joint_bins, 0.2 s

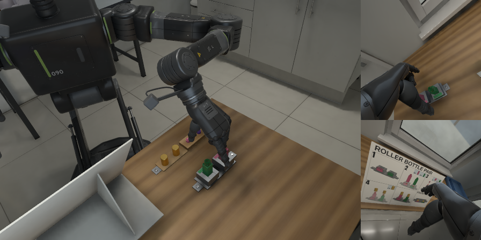R joints 122 44 -77 120 -98 98 -106, 453 -138 283, 0 0 -100, 100 0 0, 96, tips 15 -12 123, 21 106 124, 4 106 125, -13 107 122, -28 104 102. L joints 93 56 -74 110 55 -91 73, 553 290 127, -2 -1 -100, -91 -41 3, 72, tips 15 12 123, 16 -106 124, 6 -44 74, -10 -41 66, -21 -39 60. Torso joints 172. Base. Camera 944 115 641, -70 20 -69, 35 93 -9

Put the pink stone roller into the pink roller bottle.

128 128 128 128 128 128 128 255 128 128 128 128 128 128 128 128 128 128 128 128 128 128 128 128 134 130 137 131 129 124 176 128 123 129 127 133 130 128 128 128 128 128 128 128 128 128 128 128 128 128
